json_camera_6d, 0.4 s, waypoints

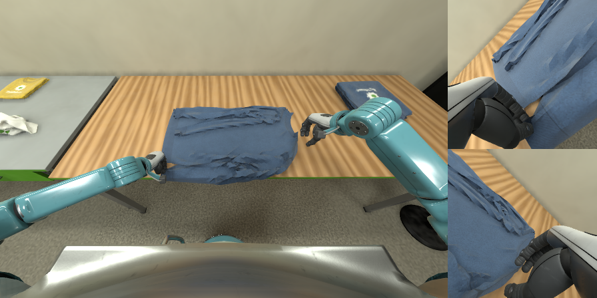R 301 -39 542, 0 57 82, -1 -82 57, 30, tips 15 24 125, 21 69 126, 4 69 126. L -248 87 618, 0 58 82, 0 82 -58, 0, tips 15 -42 122, 17 -57 124, 4 -55 124. Base. Head 0 55. Camera 585, 0 -57 -82
{"right": {"position": [0.301, -0.039, 0.542], "rotation": [-1.000, 0.013, -0.007, -0.015, -0.818, 0.575], "gripper": 0.030, "thumb": [0.015, 0.024, 0.125], "index": [0.021, 0.069, 0.126], "middle": [0.004, 0.069, 0.126]}, "left": {"position": [-0.248, 0.087, 0.618], "rotation": [1.000, 0.001, 0.003, 0.001, 0.817, -0.576], "gripper": 0.000, "thumb": [0.015, -0.042, 0.122], "index": [0.017, -0.057, 0.124], "middle": [0.004, -0.055, 0.124]}, "base": [0.000, 0.000, 0.000], "head": [0.001, 0.961]}

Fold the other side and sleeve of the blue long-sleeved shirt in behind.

{"right": {"position": [0.301, -0.039, 0.542], "rotation": [-1.000, 0.013, -0.007, -0.015, -0.818, 0.575], "gripper": 0.030, "thumb": [0.015, 0.024, 0.124], "index": [0.021, 0.070, 0.125], "middle": [0.004, 0.069, 0.126]}, "left": {"position": [-0.230, 0.092, 0.570], "rotation": [0.996, 0.075, -0.050, -0.090, 0.810, -0.579], "gripper": 0.000, "thumb": [0.019, -0.067, 0.110], "index": [0.020, -0.038, 0.116], "middle": [0.004, -0.047, 0.120]}, "base": [0.000, 0.000, 0.000], "head": [-0.001, 0.961]}
